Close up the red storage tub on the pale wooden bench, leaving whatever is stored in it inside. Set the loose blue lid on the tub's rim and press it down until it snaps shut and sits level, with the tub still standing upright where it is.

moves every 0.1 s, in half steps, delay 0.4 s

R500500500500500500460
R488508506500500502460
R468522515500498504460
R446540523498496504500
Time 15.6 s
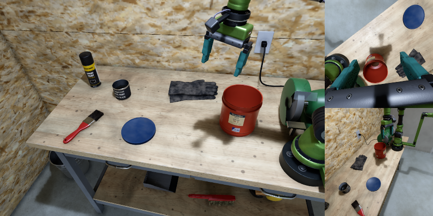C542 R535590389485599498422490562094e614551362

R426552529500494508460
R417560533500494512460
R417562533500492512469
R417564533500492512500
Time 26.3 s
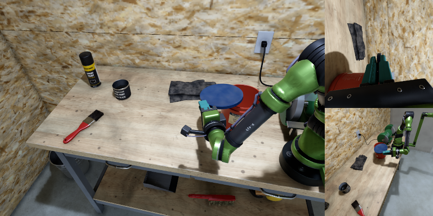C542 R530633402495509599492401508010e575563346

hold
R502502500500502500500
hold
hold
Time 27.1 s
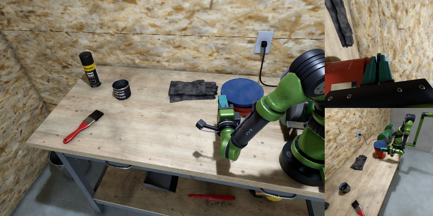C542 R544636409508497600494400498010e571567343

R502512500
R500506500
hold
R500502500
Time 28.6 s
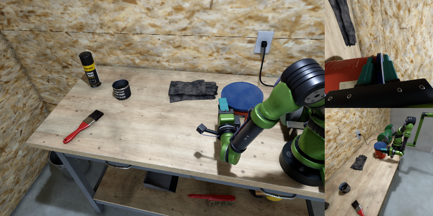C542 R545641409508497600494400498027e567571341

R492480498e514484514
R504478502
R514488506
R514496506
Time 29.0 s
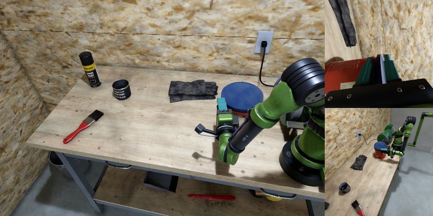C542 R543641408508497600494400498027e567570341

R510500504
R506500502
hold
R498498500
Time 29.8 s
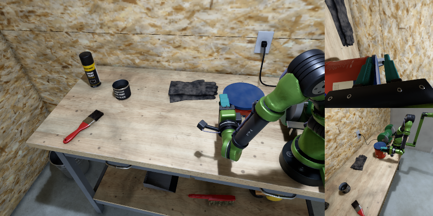C542 R545637409508497600494400498027e570567344

R510458508472496502500
R514464510466496501500
R516472510466494501500
R516480510468494503500
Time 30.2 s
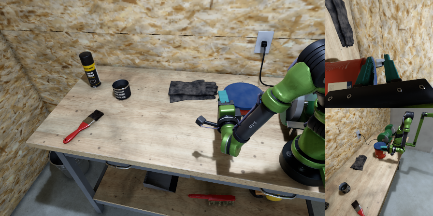C542 R544632409507503600494400503027e575563346

R518484512468494503500
R520488514466494501500
R522492514466492501500
R520494512466492503500
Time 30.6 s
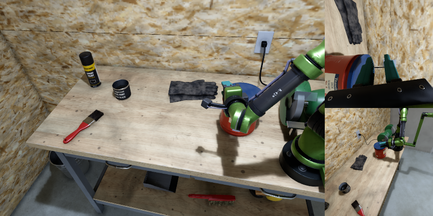C542 R547624411503528596495404528027e597553357

R520496512466492505500
R520500512468492505500
R520504512468492503500
R520506512466490503500
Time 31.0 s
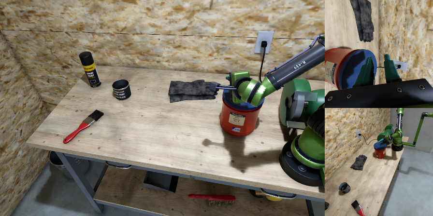C542 R552622413497552585494415552027e617551366

R520510512466490505500
R518514510468490505500
R518518510468490505500
R518524510470490504500e539524535
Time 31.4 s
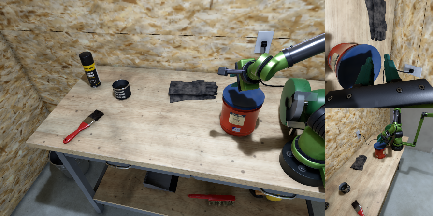C542 R556622416490572569493430571027e633554371

R516530510472492506500
R512532506476494504500
R508532504484496502500
R504524502492498500500
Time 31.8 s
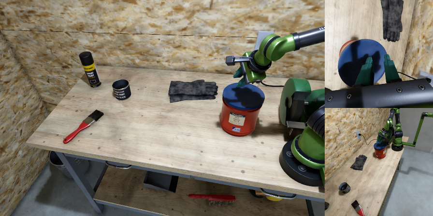C542 R560626418483586548489450586027e644559377

R500510500498498500500
hold
hold
R500510502
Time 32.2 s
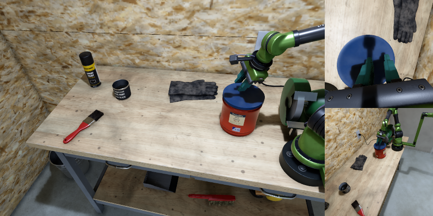C542 R563633420478592533486464592027e649563383

R500520504
R500522502
R500520500
R500516500
R500516500
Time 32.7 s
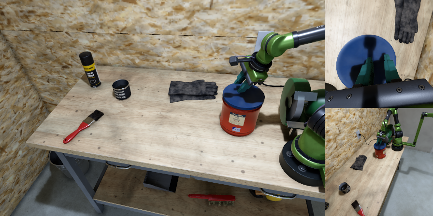C542 R563635420478592533486464592027e648563384

R500518500
R500520500
R500520502
hold
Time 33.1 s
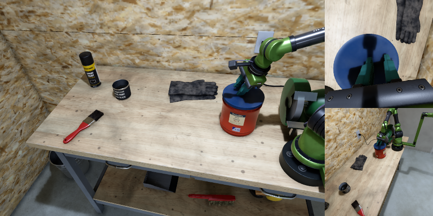C542 R563638420478592533486464592026e648562384

R502512502
R502500500
R500480500
R500464502
R500470502
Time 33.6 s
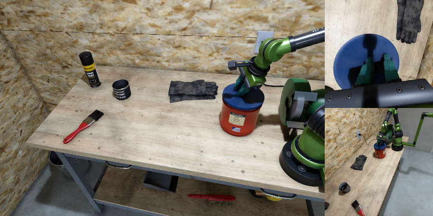C542 R562638420478592532485464592026e647562384

hold
hold
hold
R502474502500500500540e510508504
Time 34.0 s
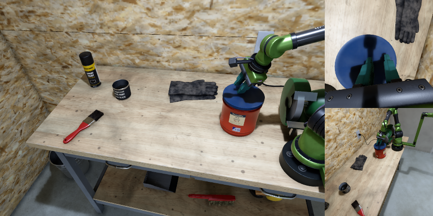C542 R563633420478592533486464592027e649563383

R508444506500500500540e518512502
R516424512498500500540e524512496
R524418518500500500540e522510492
R528426522500500500540e520512500
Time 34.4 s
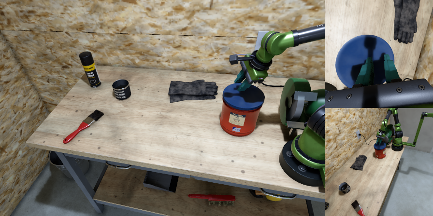C542 R563633420478592533486464592027e649563383

R528440522500500500540e520522526
R520462516500500500539e517524534
R512482510e508516526
R506492506e502508512
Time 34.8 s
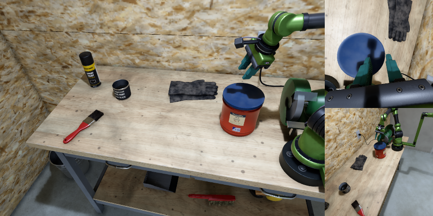C542 R566617423478592533486464592041e654565383

Re500502504
hold
hold
hold
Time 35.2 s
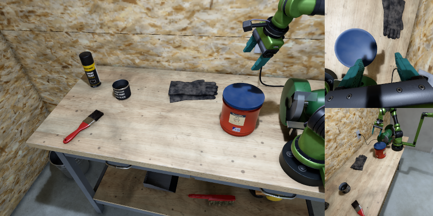C542 R571608426477592532486464592079e658570388

hold
hold
hold
hold
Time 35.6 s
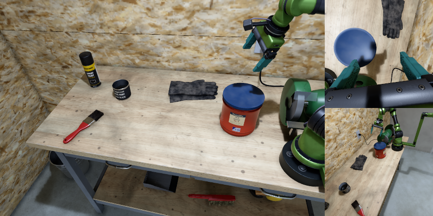C542 R571608426477592532486464592094e658570388

hold
hold
hold
hold
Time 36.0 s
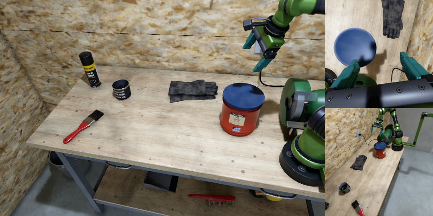C542 R571608426478592532486464592094e658570388

done
